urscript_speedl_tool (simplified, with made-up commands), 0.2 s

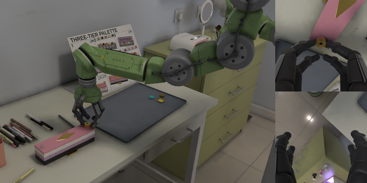R 442 491 1425, 0 100 0, -100 0 -2, 126, tips 18 -74 147, 18 74 147, -18 74 147, -18 -74 147. L -139 621 1008, 2 100 6, -97 1 26, 22, tips 18 19 147, 18 -20 147, -18 -10 144, -18 12 144. Base. Camera 695, 3 44 90, 100 -6 0

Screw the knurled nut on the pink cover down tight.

right: speedl(in_tool([0.000, 0.000, 0.000, 0.00, 0.00, 0.00]), a=5)
right: rq_move(0)
right: set_thumb([0.000, 0.000, 0.000])
right: set_index([0.000, 0.000, 0.000])
right: set_middle([0.000, 0.000, 0.000])
right: set_ring([0.000, 0.000, 0.000])
left: speedl(in_tool([0.009, 0.035, -0.001, -0.16, 0.02, -2.04]), a=5)
left: rq_move(193)
left: set_thumb([0.000, 0.016, -0.005])
left: set_index([0.000, -0.018, 0.000])
left: set_middle([0.000, -0.037, 0.003])
left: set_ring([0.000, 0.031, 0.003])
set_base([0.000, 0.000, 0.00])
